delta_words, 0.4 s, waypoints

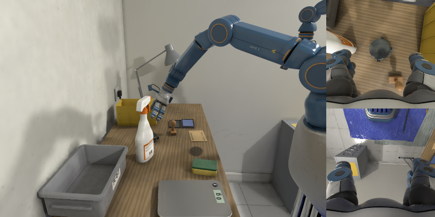R 643 150 1051, 0 100 0, -100 0 6, 115, tips 0 -72 116, 15 70 117, -15 70 117. L -44 363 1023, -51 86 -7, -14 -1 99, 112, tips 0 68 116, 15 -66 118, -16 -67 118. Camera 520, 0 32 95, 100 1 0

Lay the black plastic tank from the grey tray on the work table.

done
